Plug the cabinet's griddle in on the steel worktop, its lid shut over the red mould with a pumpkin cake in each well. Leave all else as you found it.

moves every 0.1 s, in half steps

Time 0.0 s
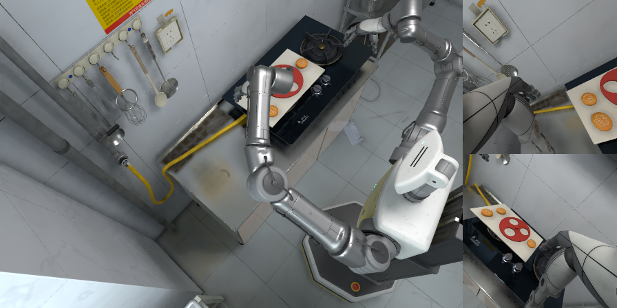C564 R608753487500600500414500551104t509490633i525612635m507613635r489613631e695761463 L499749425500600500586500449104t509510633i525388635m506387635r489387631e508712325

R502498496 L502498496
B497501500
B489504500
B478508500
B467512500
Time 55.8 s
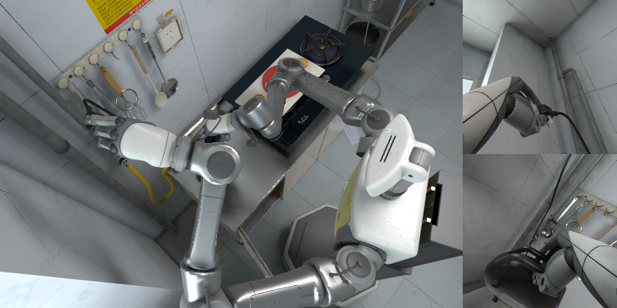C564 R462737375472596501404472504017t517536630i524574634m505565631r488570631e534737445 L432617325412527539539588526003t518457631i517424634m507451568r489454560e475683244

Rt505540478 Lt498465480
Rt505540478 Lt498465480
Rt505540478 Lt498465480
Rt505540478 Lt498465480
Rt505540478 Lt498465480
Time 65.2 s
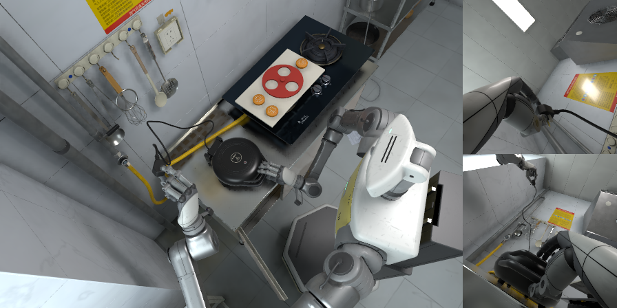C564 R506829381409527531474404508059t513514634i525590635m507589635r489588631e596805432 L440680324426467559450585484003t518457631i517424634m507451568r489454560e485727207

R539484487i500497500m500497500 Lt499465480
R524490492t500502500m500499500 Lt499465480
Lt499465480
Lt499465480
Lt499465480
R502498500 Lt499465480
Lt499465480
Lt499465480
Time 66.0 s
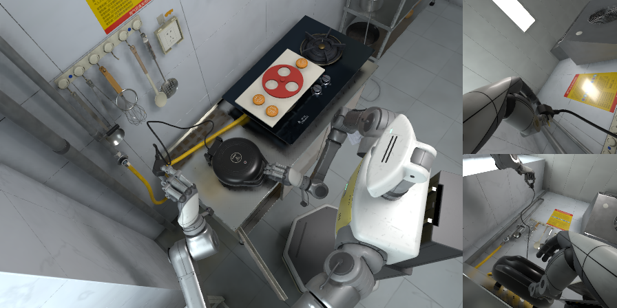C564 R511827379409527531474404508055t513515634i525587635m506587635r489587631e599805432 L440680324426467559450585484003t518457631i517424634m507451568r489454560e485727207

Lt499465480
Lt499465480
R502496498498504496500t500502500i500497500m500497500r500497500 Lt499465480
R504486494493510488500t501506500i500494500m500494500r500494500 Lt499465480
R503478490491514481500t501509500i500491500m500491500r500491500 Lt499465480
R503476488490516479500t502511500i500489500m500490500r500489500e507514479 Lt499465480
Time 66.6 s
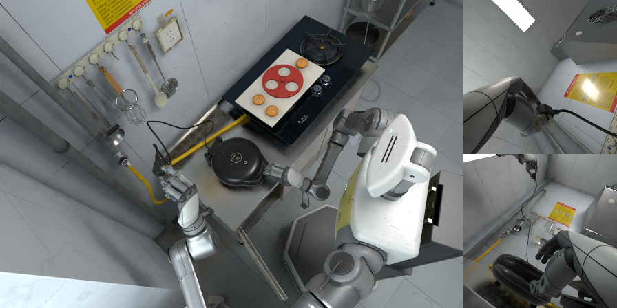C564 R511825377415538537465408516041t514522634i525579635m506579635r489580631e601806430 L440680324426467559450585484003t518457631i517424634m507451568r489454560e485727207

R503476488488518479500t500502500i500498500m500499500r500494500 Lt499465480
R501478490488518479500t501519496i499489498m500495499r500495500 Lt499465480
R496484494491516483500t500499500i500498500m500498500r500499500 Lt499465480
R484500505495510490500t500501500i500496500m500495500r500497500 Lt499465480
R473516516t499502500i500498500m500499500 Lt499465480
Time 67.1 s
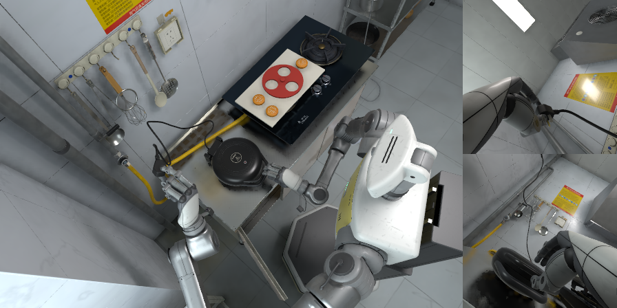C564 R509823377427553543455415527028t515529634i525572635m506573635r489573631e602811423 L440680323426467559450585484003t518457631i517424634m507451568r489454560e485727207

R467522520500500500500t503529490i499485495m500493497 Lt499465480
R471508520t500499500i500501500m500499500 Lt499465480
R483468513498500496500t499504499i500498500m500497500e481490515 Lt499465480
R487434511496500494500t498489504i501508503m500502502e479488520 Lt499465480
R487418511496500494500t499496502i500504501e479490518 Lt499465480
